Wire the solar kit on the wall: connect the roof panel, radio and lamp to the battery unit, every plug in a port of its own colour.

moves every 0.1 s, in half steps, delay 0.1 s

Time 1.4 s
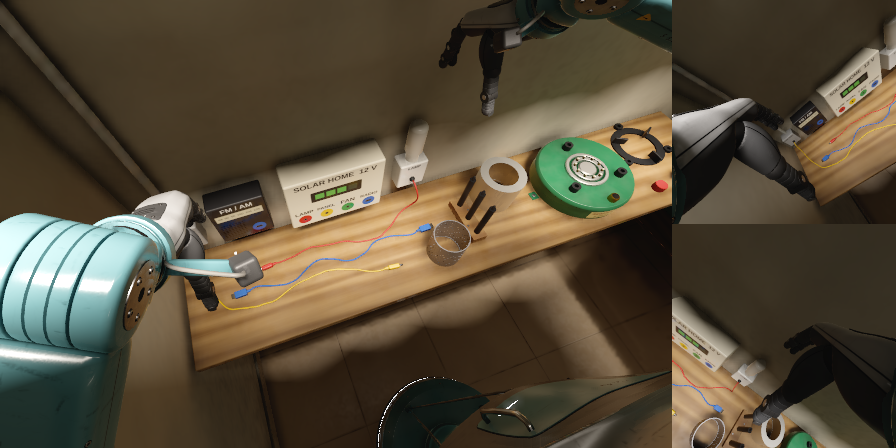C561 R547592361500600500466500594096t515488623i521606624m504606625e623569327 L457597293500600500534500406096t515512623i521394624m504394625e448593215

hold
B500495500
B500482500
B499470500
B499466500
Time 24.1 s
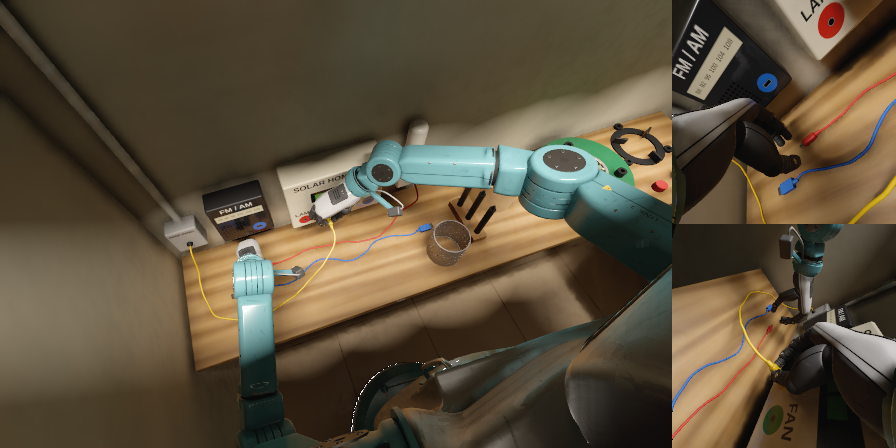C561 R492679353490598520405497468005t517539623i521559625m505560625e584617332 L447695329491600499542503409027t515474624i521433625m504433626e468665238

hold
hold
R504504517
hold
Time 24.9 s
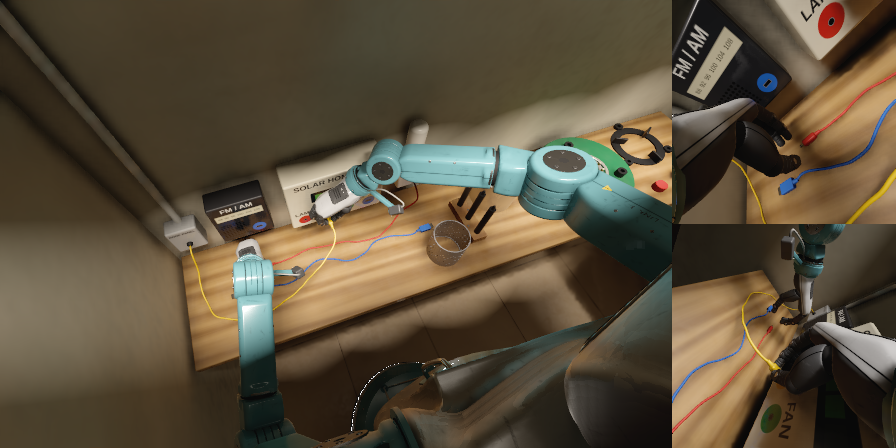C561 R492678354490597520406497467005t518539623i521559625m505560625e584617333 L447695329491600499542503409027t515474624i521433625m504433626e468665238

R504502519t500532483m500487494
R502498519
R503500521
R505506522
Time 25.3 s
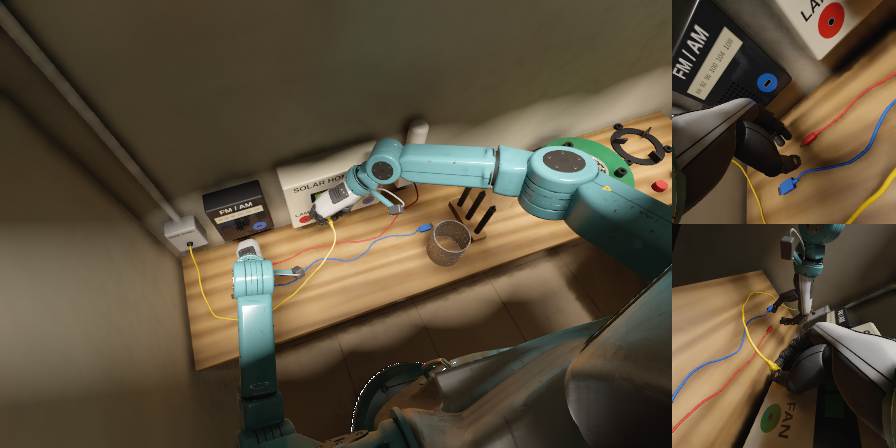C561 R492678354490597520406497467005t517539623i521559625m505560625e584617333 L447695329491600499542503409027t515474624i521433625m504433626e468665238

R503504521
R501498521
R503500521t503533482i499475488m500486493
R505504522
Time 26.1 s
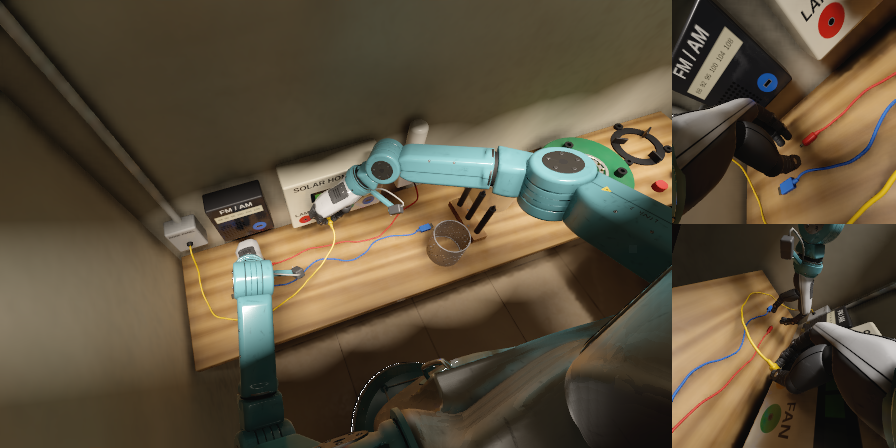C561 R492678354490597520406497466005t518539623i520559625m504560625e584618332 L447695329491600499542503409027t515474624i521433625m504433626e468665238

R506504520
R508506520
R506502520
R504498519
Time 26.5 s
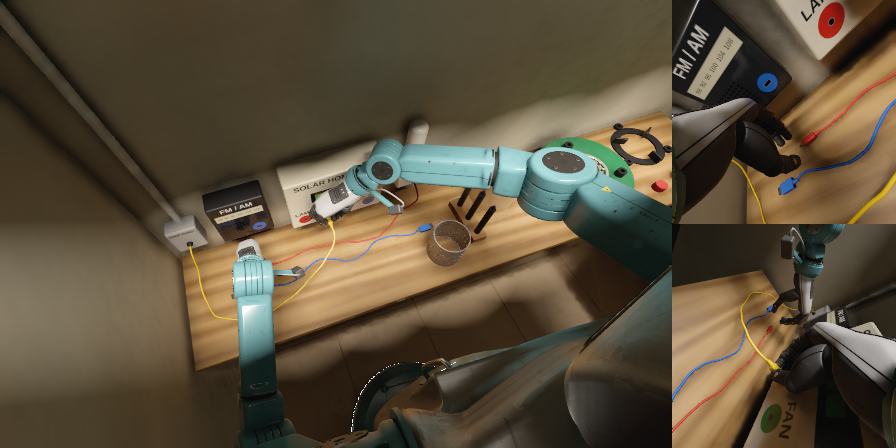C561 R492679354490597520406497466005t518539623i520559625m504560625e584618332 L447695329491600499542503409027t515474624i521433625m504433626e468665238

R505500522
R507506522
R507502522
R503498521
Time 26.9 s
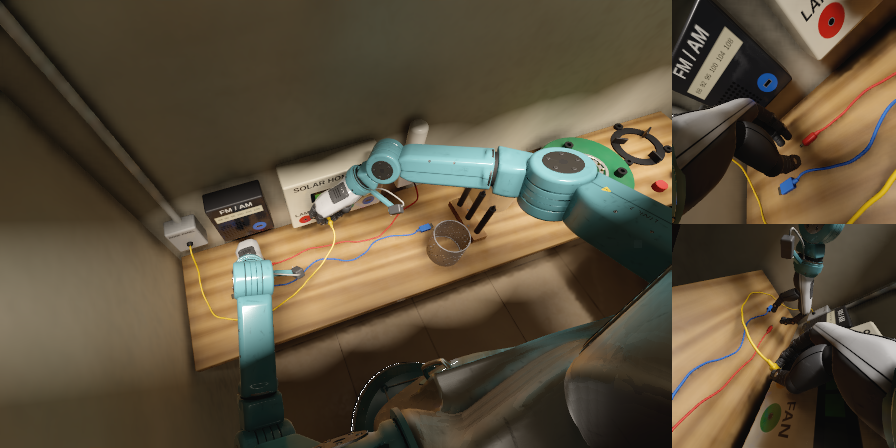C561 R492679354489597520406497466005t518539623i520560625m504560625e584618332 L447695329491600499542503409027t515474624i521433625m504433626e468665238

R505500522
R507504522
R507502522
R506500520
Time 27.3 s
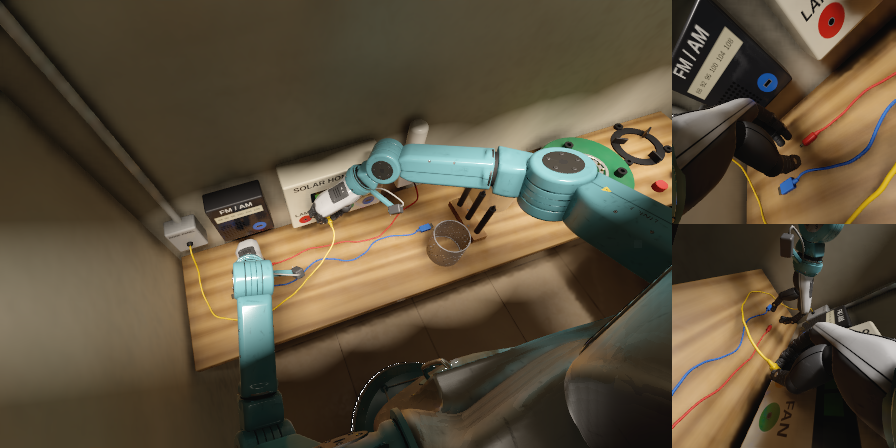C561 R492678355489597521406497467005t518539623i520560625m504560625e584618332 L447695329491600499542503409027t515474624i521433625m504433626e468665238

R506500520
R508504520
hold
R505502522
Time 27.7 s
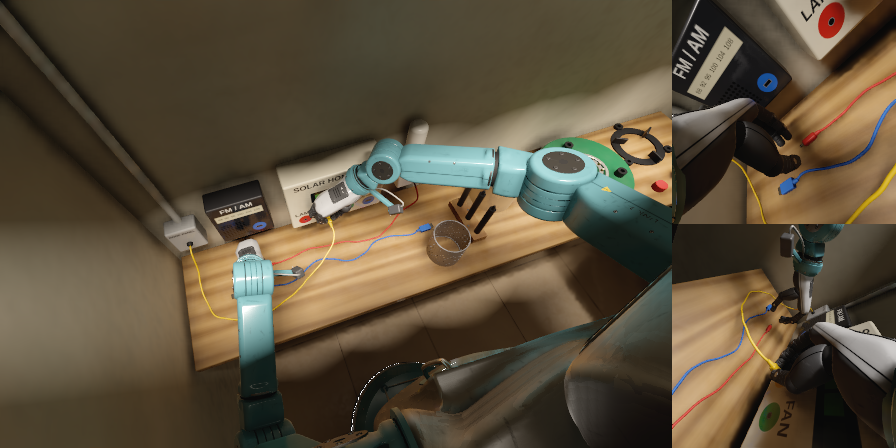C561 R492679355489597521406497467005t518539623i520560625m504560625e584618332 L447695329491600499542503409027t515474624i521433625m504433626e468665238

R506500520
hold
hold
hold
R502500519
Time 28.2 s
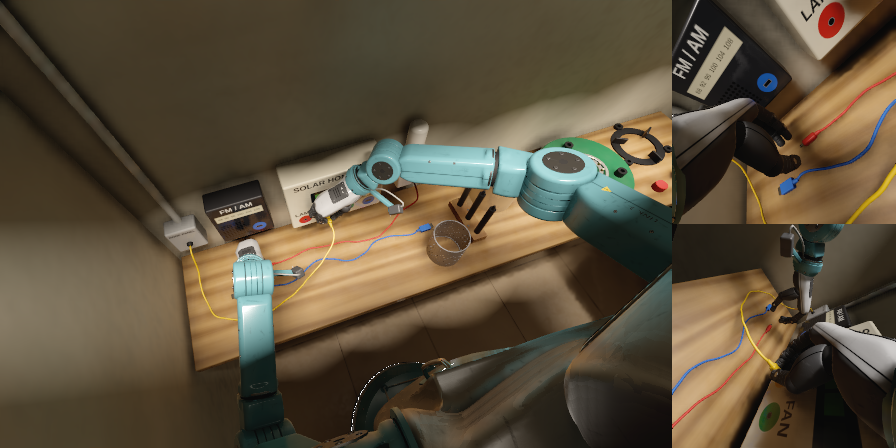C561 R492679355489597521406497467005t518539623i520560625m504560625e584618332 L447695329491600499542503409027t515474624i521433625m504433626e468665238

R500500518
R504500519
R506498520
hold
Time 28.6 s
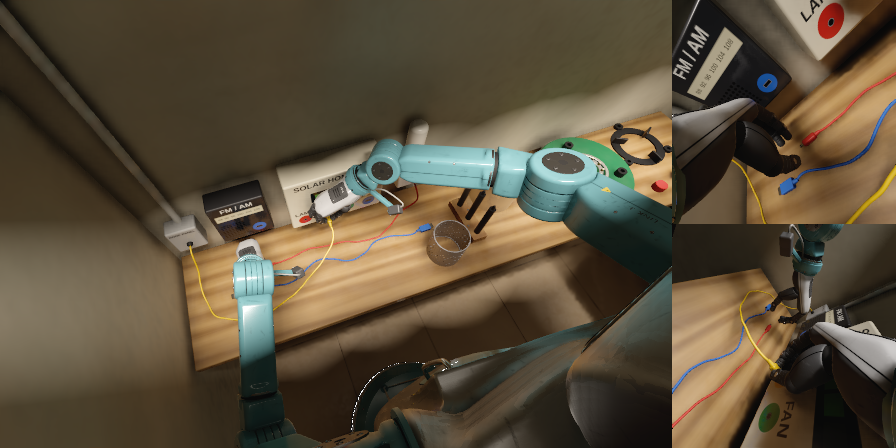C561 R491678355489597521406496467005t518539623i520560625m504559625e584618332 L447695329491600499542503409027t515474624i521433625m504433626e468665238

R504500517
R505500505
R505500495
R503502495
hold
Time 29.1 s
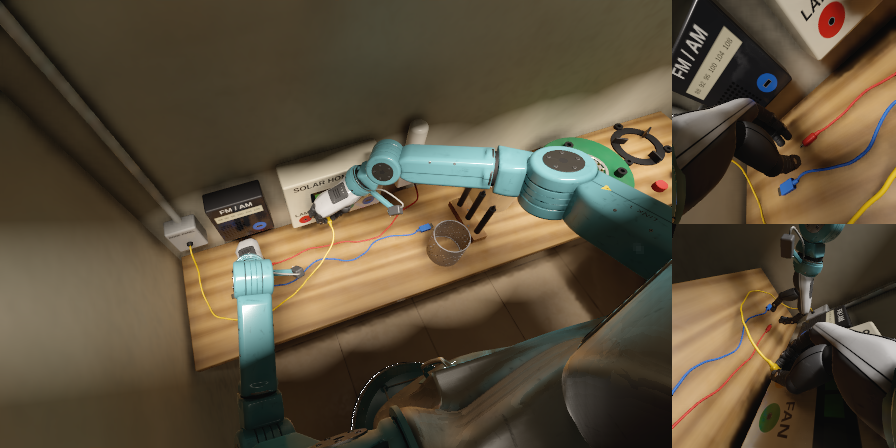C561 R491679354489597521406497467005t517539623i519559625m504559625e585618333 L447695329491600499542503409027t515474624i521433625m504433626e468665238

R503500497
hold
hold
L511522517500504500500
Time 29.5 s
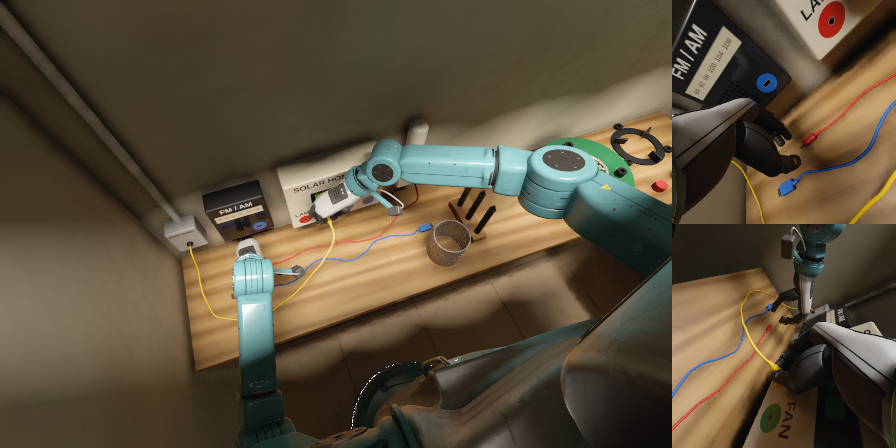C561 R492679354490597521405497468005t516539623i519559625m504560625e585618333 L447695330491600499542503409027t515474624i521433625m504433626e468665238

L519546533500506500500
L520552531500506500500
L512544519
L505526507
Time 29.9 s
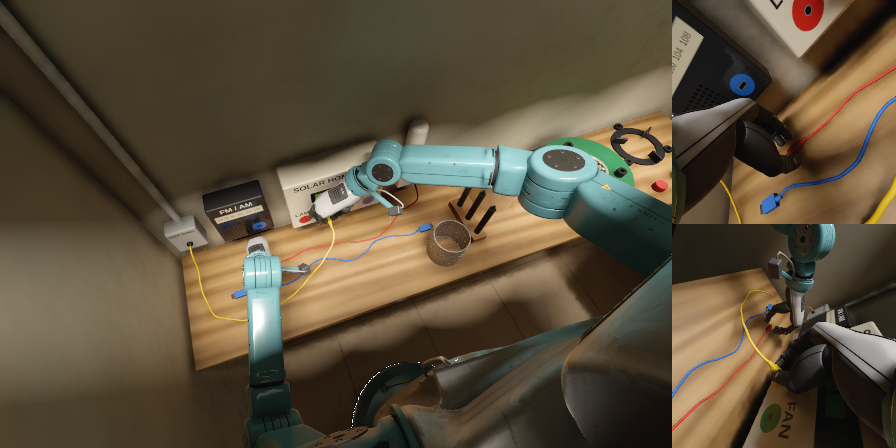C561 R492679354490597521405497468005t516539623i519559625m504560625e585618333 L450705335491600499539502408027t515474624i521433625m504433626e471666241

L502508502
Rt505533481 L502504500
hold
Lt501498500
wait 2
L502504500t501495500i500504500m500506499
L504504501
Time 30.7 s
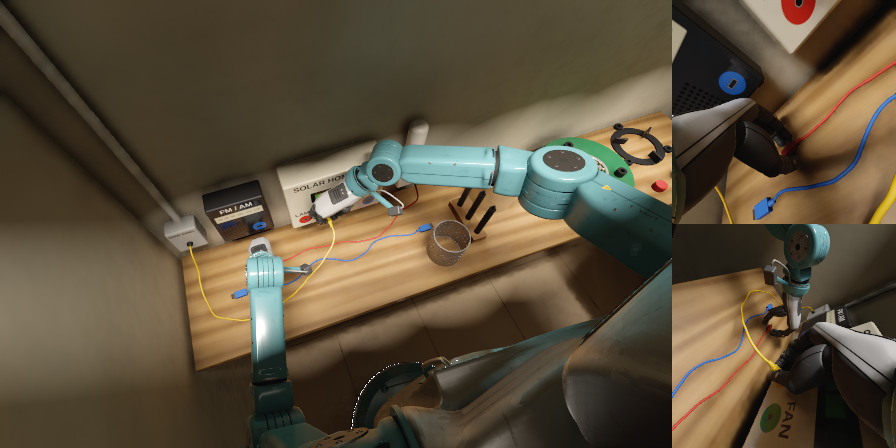C561 R492679354490597521405497468005t516539623i519559625m504560625e585618333 L450706336491600499539502408027t514475624i521433625m504433626e471666242

Li500504500m500506500
Lt502494500i500504500m500504500
Lt502494500i500504500m500505500
Rt506533481 Lt502494500i500504500m500505500
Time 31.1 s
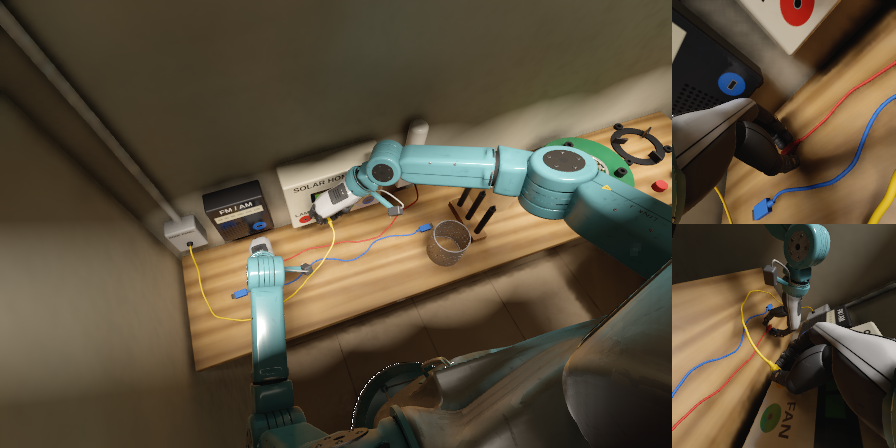C561 R492679354490597521405497468005t516539623i519559625m504560625e585618333 L451706336491600499539502408019t514473625i521439625m504440625e471666242

Lt502493499i500504500m500505500
Lt501492499i500504500m500505500
Lt501492499i500504500m500505500
Lt501498500i500504500m500501500
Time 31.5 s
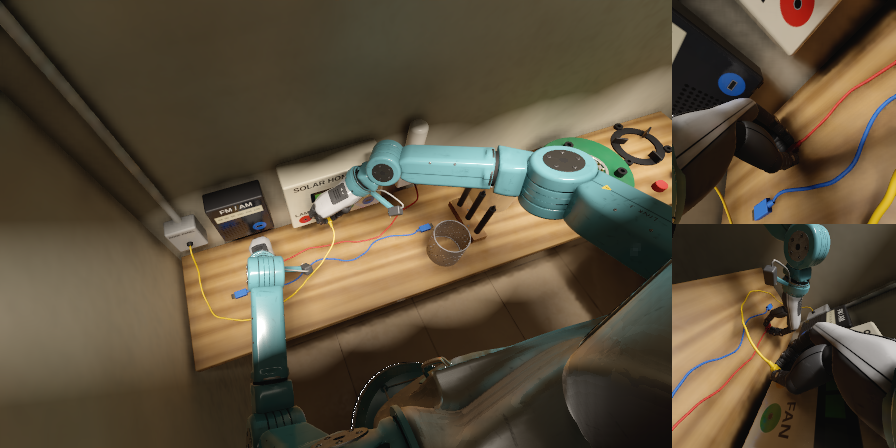C561 R492679354490597521405497468005t517539623i519559625m504560625e585618333 L451706336491600499539502408010t514469625i521443625m504446626e471666242

Lt501496499i500501500m500502499
Lt502489497i500504498m500504498
Lt503481494i500508496m501506497
Lt503477492i499511495m501508496
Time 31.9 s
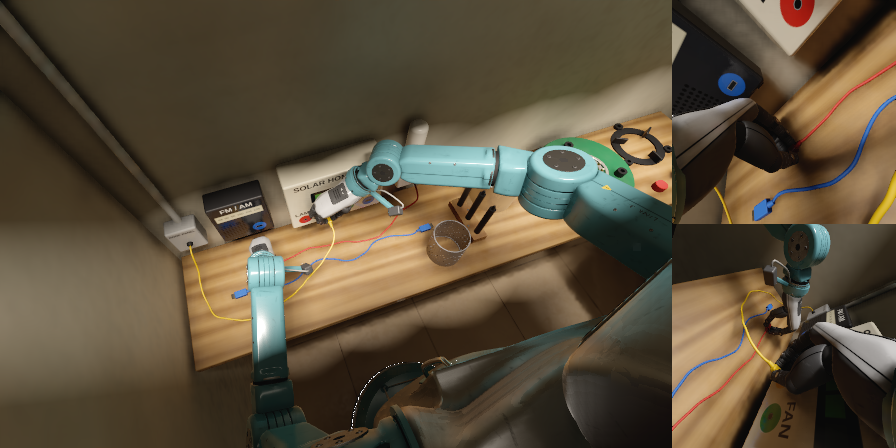C561 R492679354490597521405497467005t517539623i519559625m504560625e585618333 L451706336491600499539502408008t514468625i521445625m504447626e471666242

hold
Rt503518492i501487495m500493497 L504488499500502500500
R500500498t500499500i500499500m500499500 L507460495500508500500
Ri500501500m500501500 L514444493502518500500
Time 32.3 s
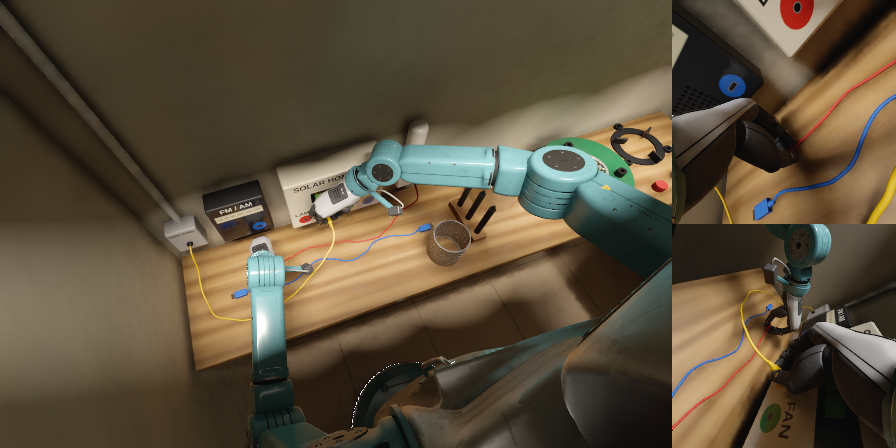C561 R491679354490597521405497467007t517538623i520560625m504560626e585618333 L451702336491600499537502407007t514467624i520445625m504447626e470666242

R500500500t500499500i499502500m500502500 L523454489500530500500
R500494500t500499500i499502500m500502500 L530470486500536500500
R501480496t500498500i499502500m500502500 L532478487500538500500
R506460481500504500500t499490501i500508500m500507500e522468519 L534480487500540500500
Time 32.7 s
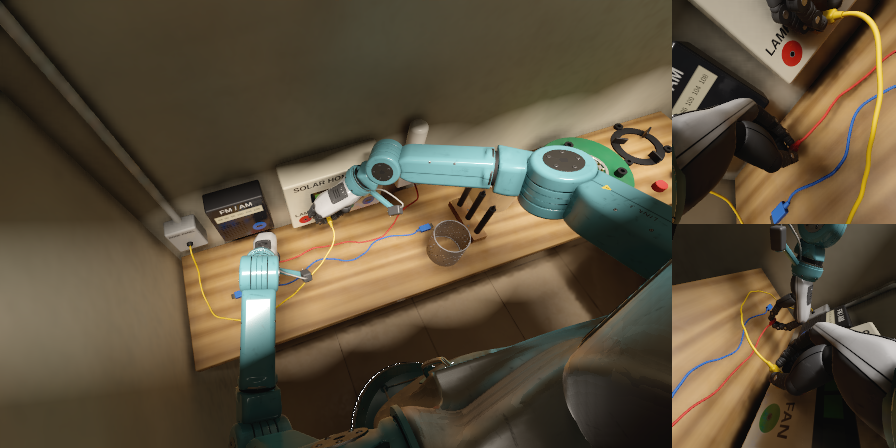C561 R492677354490597521405497468012t516536623i519563625m504563626e585617333 L457695333491600502513503401007t514467624i520445625m504447626e464663238

R515444458500512500500t499488501i501508500m500508500e536448531 L534480487500540500500
R524444446498522502500i502506500e544438530 L532482487500540500500
R532454448496530501500 L531482489500538500500
R537468461493536503500t500498500m500501499 L530482492500538500500
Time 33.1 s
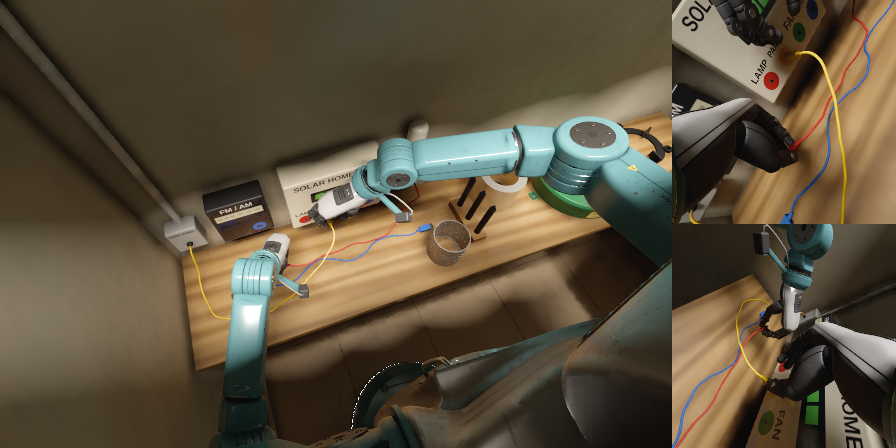C561 R496666344492597522402496481031t515524624i520571625m504570626e593605339 L464691330491599504484503401007t514467624i520445625m504447626e458659235

R539482480493538503500 L528482496500540500500
R539492499493540503500t500499500 L527482500500540500500
R541498507496540501500 L526484502500538500500
R541502511496540501500 L526484504500538500500
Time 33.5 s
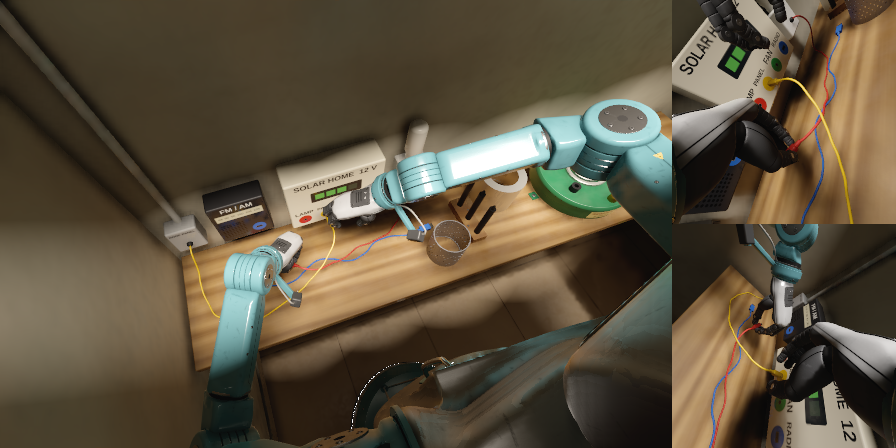C561 R505663343497598520401494510032t515523624i521571625m504571625e601603341 L470687330492599507457503410007t514467624i520445625m504447626e453655237

R540502513495538503500 L525484506500540500500
R540504513495538503500 L523486509500540500500
R542504512494538501500 L524486512500538500500
R542502514496540501500 L522486513500538500500
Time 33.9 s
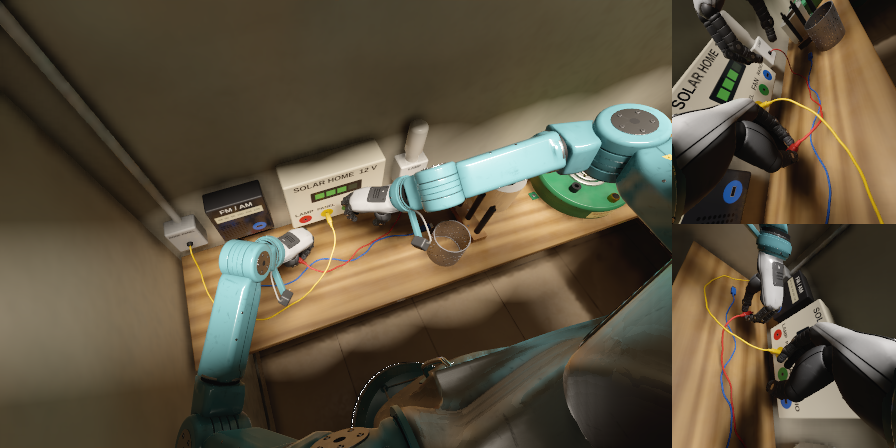C561 R513664345499598518406493534032t515523624i521571625m504571625e606606342 L474684332493599509435503424007t514467624i520445625m504447626e450653241

R542502514496540501500e520504502 L521486515500538500500
R540502513496538501500e516502502 L523486517500540500500
R540502513496538501500e516504502 L523486517500540500500
R541502511496538501500 L520486521500538500500
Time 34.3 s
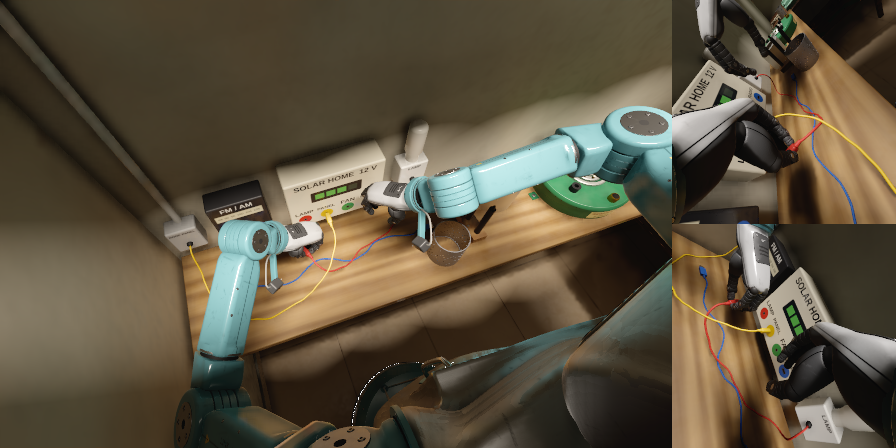C561 R523664348503599513422494562032t515523624i521571625m504571625e612608342 L480681335496599511414502449007t514467624i520445625m504447626e450650252

R542502514496538501500 L517486526500536500500t502479493
R542502514496538501500 L508488537500530500500
R542502514496538501500 L496494544500518500500
R542502514496538501500 L493498539500508500500
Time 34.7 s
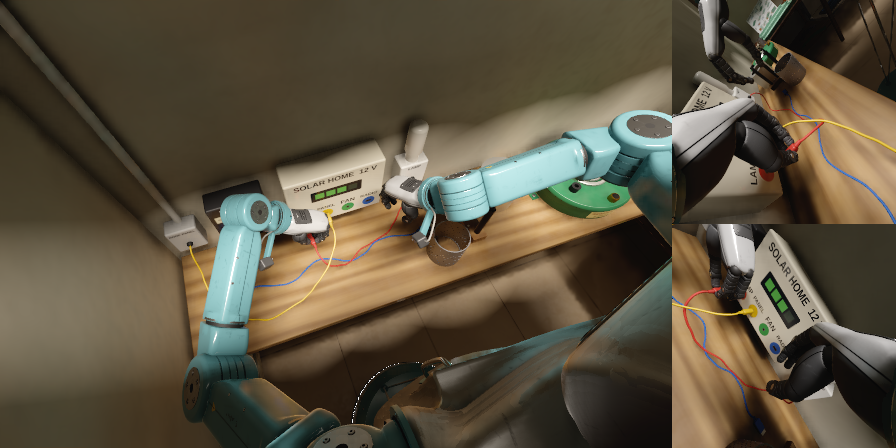C561 R532665350505599509443495582032t515523624i521571625m504571625e616610342 L482679343499599511405502468007t514467624i520445625m504447626e452647264

R539502511496538501500 L496498520
R537502510498534502500e508500500
R531502509498528502500
R521500507498518500500
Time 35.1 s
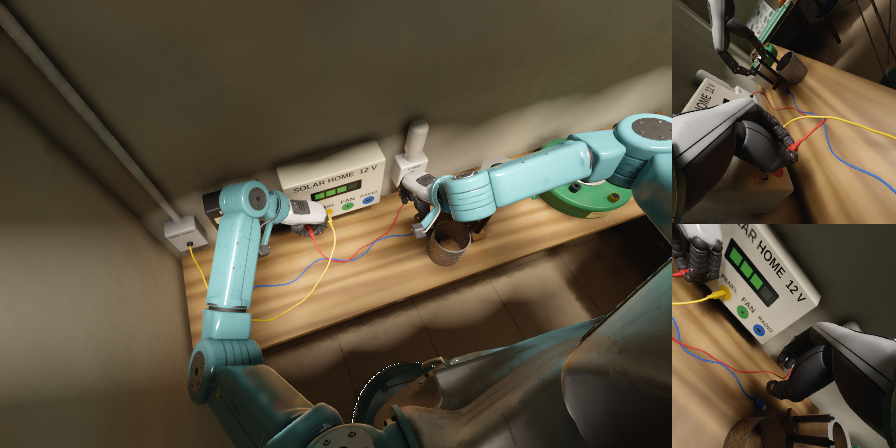C561 R540665352505600505464497593032t515523624i521571625m504571625e618611342 L481678345499599511405502469007t514467624i520445625m504447626e453646267

hold
R502500500500502500500
hold
hold
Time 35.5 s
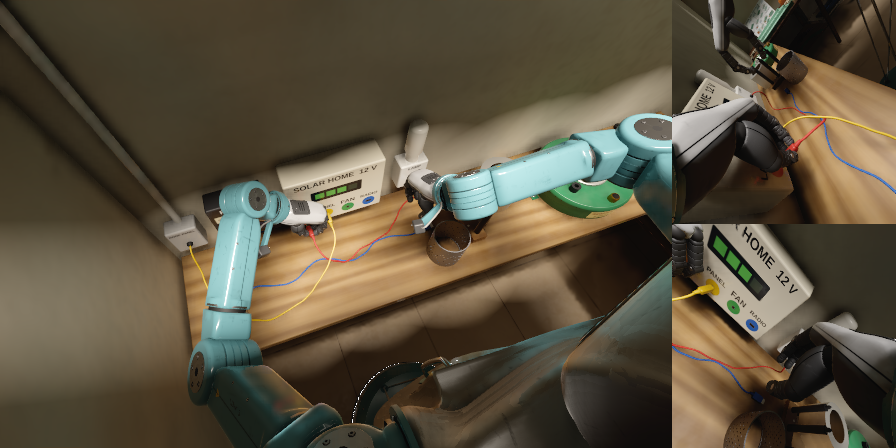C561 R541665353505600505468497595032t515523624i521571625m504571625e618611342 L481678345499599511405502469007t514467624i520445625m504447626e453646267

hold
L499500506500504500500
L497500512500506500500
L497500514500508500500t501480493m500509496
L495500511500508500500
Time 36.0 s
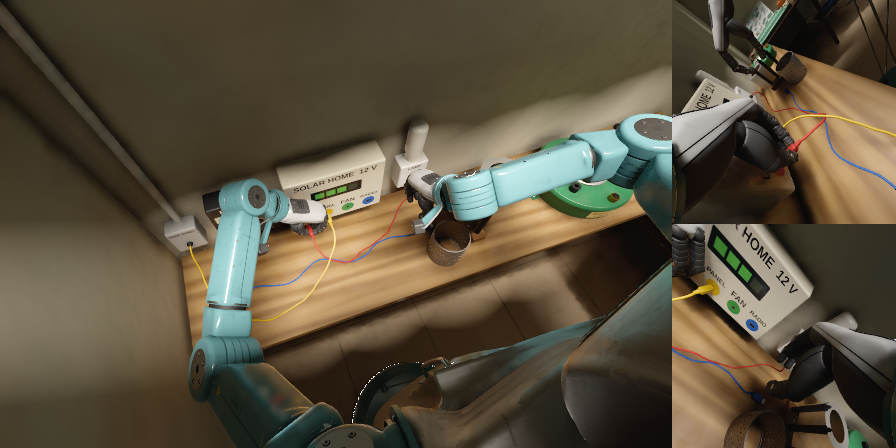C561 R541665353505600505468497595032t515523624i521571625m504571625e618611342 L481679347499599511404503471007t514467624i520445625m504447626e454645269

L496500507
L499500506
hold
L502500502
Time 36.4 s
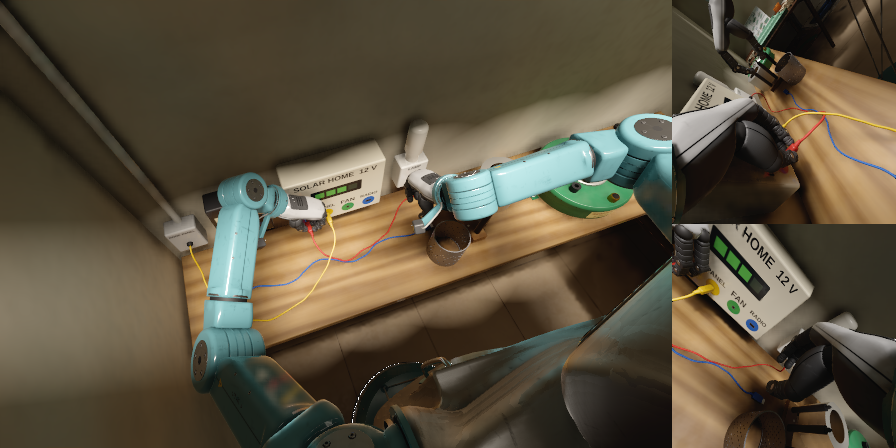C561 R541665353505600505468497595032t515523624i521571625m504571625e618611342 L480679348500599511403503474006t514467624i520445625m503447626e454644271

L502502502
L500502502
L496502501
L496500501
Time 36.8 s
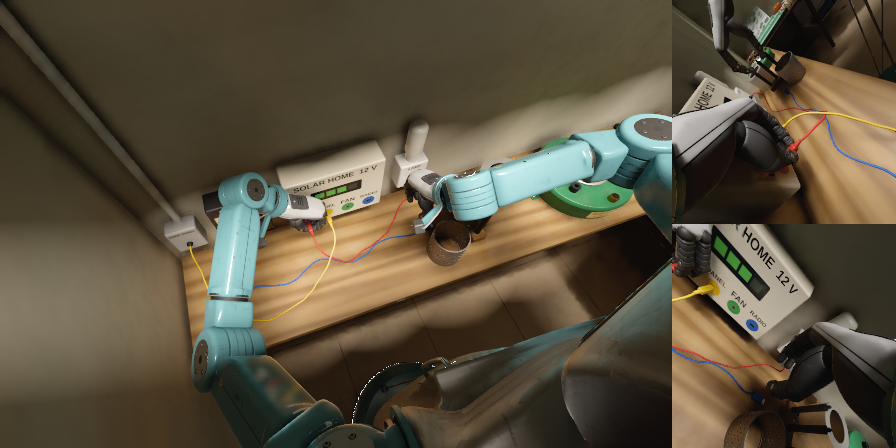C561 R541665353505600505468497595032t515523624i521571625m504571625e618611342 L480679348500599511403503474006t515467624i520445625m503447626e454644271

L495498503
L497498503
L499500504
L499502504
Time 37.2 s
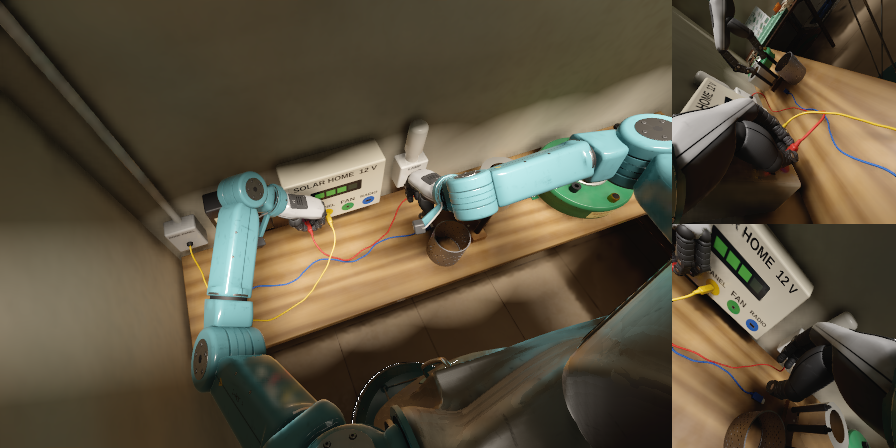C561 R541665353505600505468497595032t515523624i521571625m504571625e618611342 L480678348500599511403503474006t514467624i520445625m503447626e454644271

L497502505t499480493m501508495
hold
hold
Lt500476491i500513495m501510495
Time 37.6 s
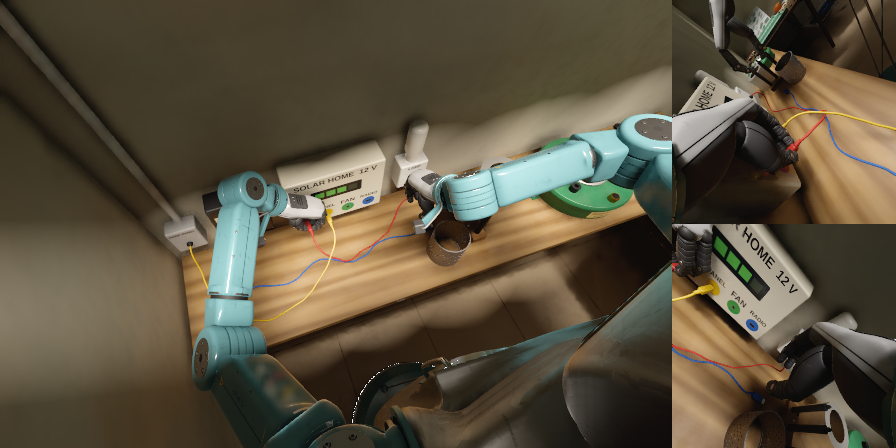C561 R541665353505600505468497595032t515523624i521571625m504571625e618611342 L480679349500599511403503474006t514467624i520445625m504447625e454644272

Lt502464483i499521490m501514492
Lt503461480i499523488m501515491
L497500503502502500500t503460480m500516491
L499500506502504500500i497521489
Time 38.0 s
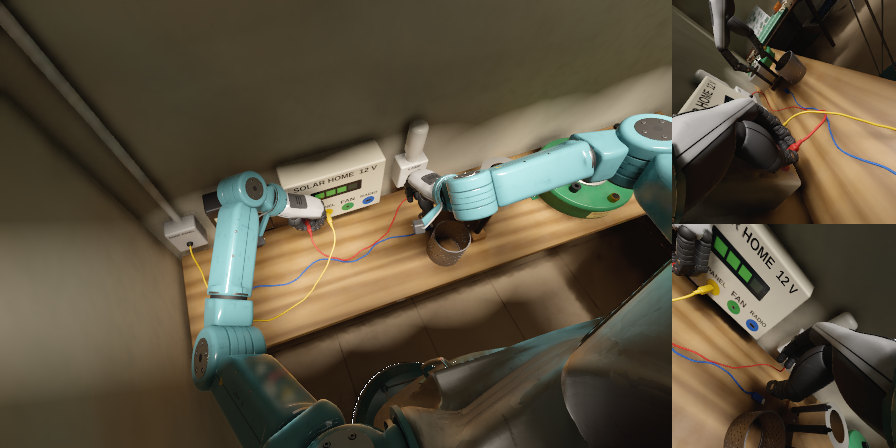C561 R541665353505600505468497595032t515523624i521571625m504571625e618611342 L480679349500599511403502474006t515467624i522446624m508447625e454644272

L495500511502506500500m499516491
L491500514502508500500
L488498516502508500500
hold
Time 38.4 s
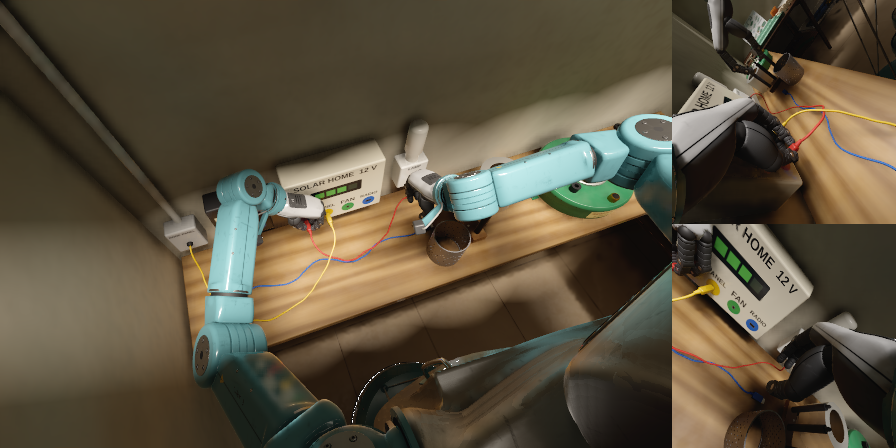C561 R541665352505600505468497595032t515523624i521571625m504571625e618611342 L479679350500599512402503479005t515467624i521446625m504447625e455642274

hold
hold
L495500511
L497498516
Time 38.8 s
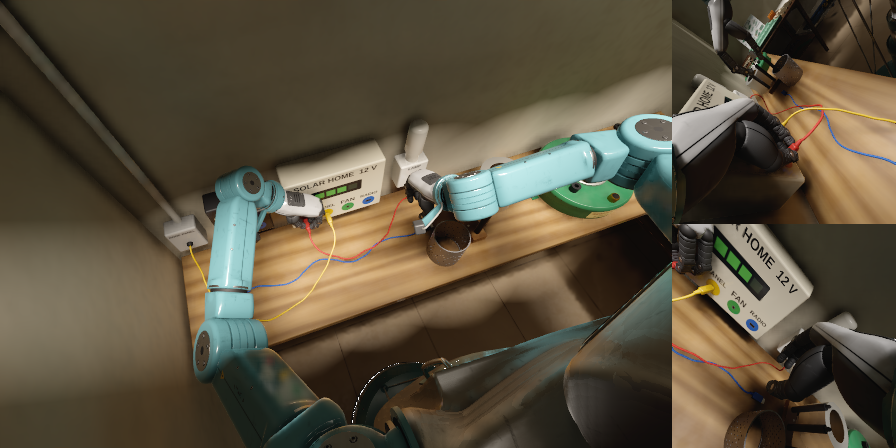C561 R541665352505600505468497595032t515523624i521571625m504571625e618611342 L479679350500599512402503480005t515467624i521446625m504447625e455642274

L495498513
L492498510
hold
L495500511
L500500502
L504500493
